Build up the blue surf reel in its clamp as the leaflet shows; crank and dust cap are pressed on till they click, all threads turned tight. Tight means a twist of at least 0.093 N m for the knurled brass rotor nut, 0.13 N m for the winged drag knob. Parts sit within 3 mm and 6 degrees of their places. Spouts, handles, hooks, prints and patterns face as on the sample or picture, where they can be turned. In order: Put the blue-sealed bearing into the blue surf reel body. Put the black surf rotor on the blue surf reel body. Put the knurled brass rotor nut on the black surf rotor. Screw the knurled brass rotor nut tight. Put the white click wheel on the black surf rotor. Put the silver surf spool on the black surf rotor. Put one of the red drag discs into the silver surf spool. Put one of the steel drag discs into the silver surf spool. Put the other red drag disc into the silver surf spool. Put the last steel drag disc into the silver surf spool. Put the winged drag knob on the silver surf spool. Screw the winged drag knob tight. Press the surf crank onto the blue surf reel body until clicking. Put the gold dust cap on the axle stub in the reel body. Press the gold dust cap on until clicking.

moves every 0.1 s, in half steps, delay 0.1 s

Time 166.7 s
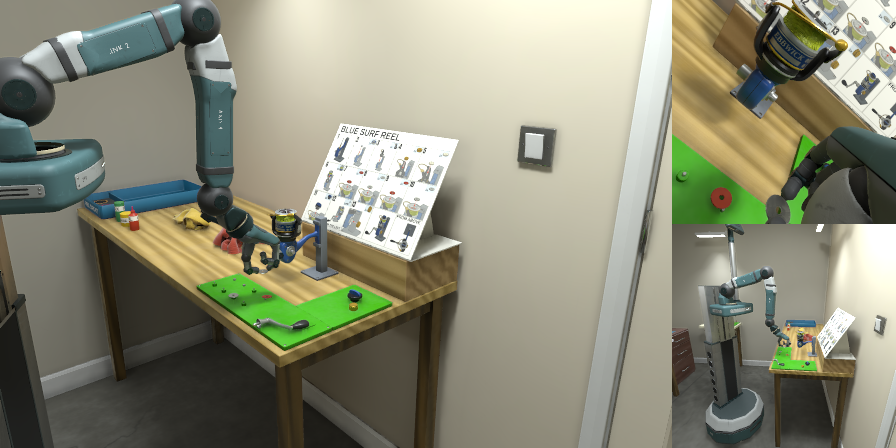C517 R460625543500600500582500557010t518529607i518563608m506544567e434484521

R528408546500494500500
R527410552500494500500
R526416558500494500500
R525430571500492500500
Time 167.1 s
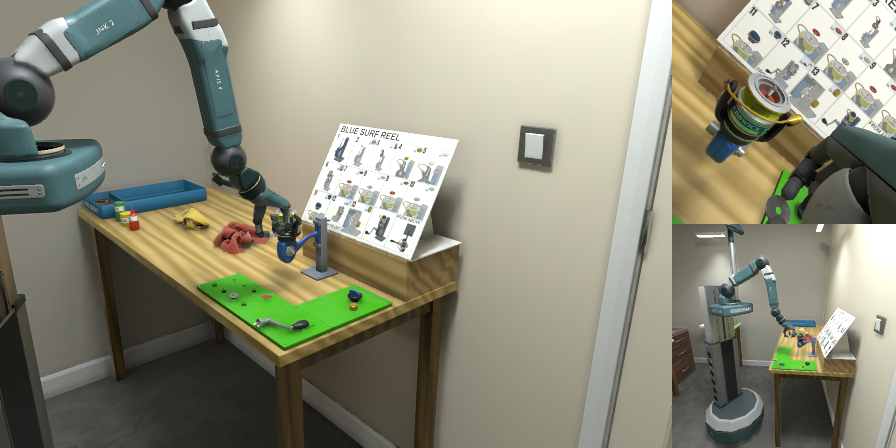C517 R466605553500600500580500561010t518529607i518563608m506544568e425468518

R520448584500488500500
R516470589500488500500
R510486586500488500500
R503498564503492499500
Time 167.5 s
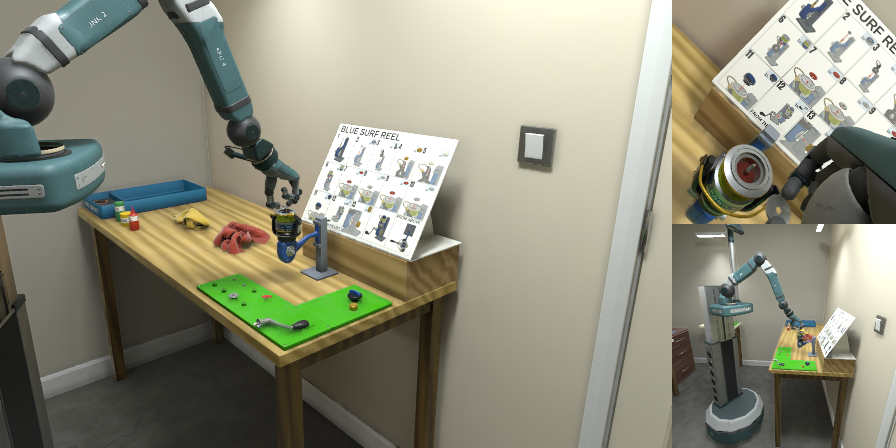C517 R470593570500600499575501566010t518529607i518563608m506544568e419464520

R500502540503494499500
hold
R500500504
R499500502
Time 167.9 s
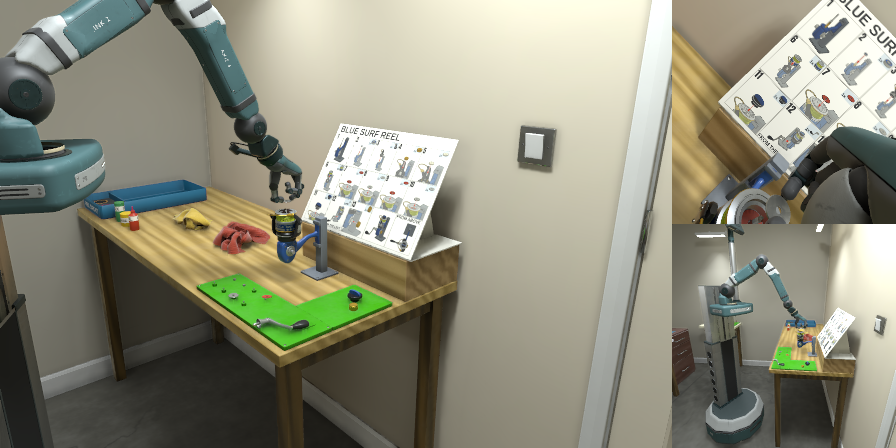C517 R471593579500600500572500570010t518529607i518563608m506544568e419466524

hold
R498502499
R498506499
R498510499
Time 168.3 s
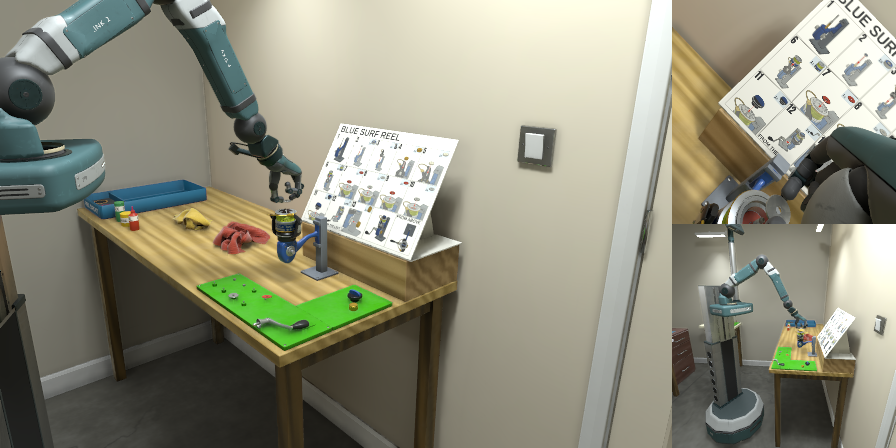C517 R471593580500600500572500570010t518529607i518563608m506544568e419467524

R498514499
R500518500
R500518500
R500516500
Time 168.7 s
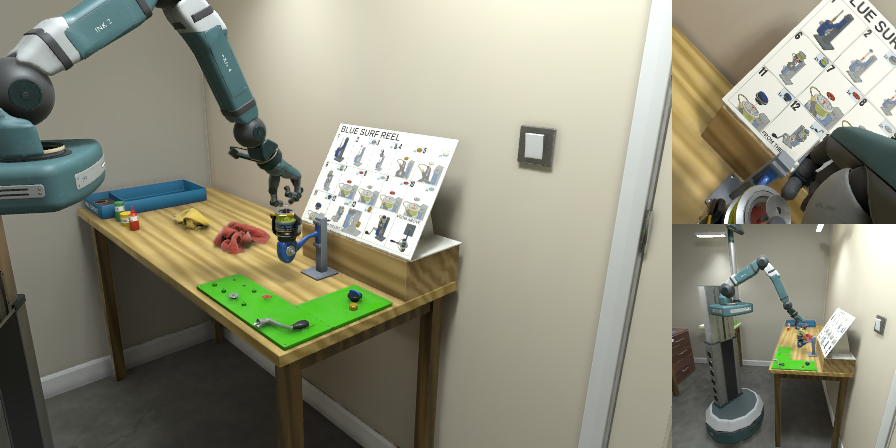C517 R470596580500600500572500570010t518529607i518563608m506544568e420468525

R500514500
R500512500
R500508500
hold
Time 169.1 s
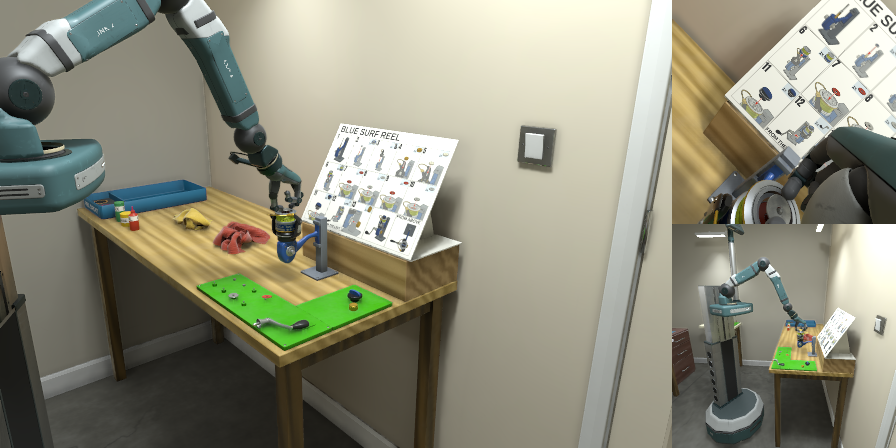C517 R470599580500600500572500570010t518528607i518563608m506544568e421471526

hold
hold
hold
Rt499500500i500498499
Rt500501500i500499500
